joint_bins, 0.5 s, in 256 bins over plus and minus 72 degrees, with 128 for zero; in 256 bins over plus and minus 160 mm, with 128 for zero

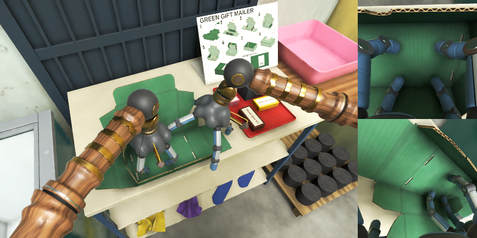R joints 49 51 -82 97 64 -82 -35, 699 -130 883, 9 37 -92, 22 90 38, 195, tips 0 -137 159, 138 0 162, -1 143 159, -138 1 161. L joints 23 64 -90 79 64 -85 2, 728 35 841, 1 -1 -100, -58 82 -1, 90, tips 0 55 179, 55 0 179, 0 -55 179, -55 0 179. Torso joints 393. Base. Camera 362 152 1530, 53 -32 -78, -53 -85 0

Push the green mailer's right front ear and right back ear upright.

123 132 126 126 125 122 132 255 128 128 128 128 128 128 128 126 129 129 128 128 128 128 128 128 128 128 128 119 128 128 128 128 128 128 128 128 128 128 128 128 128 128 128 128
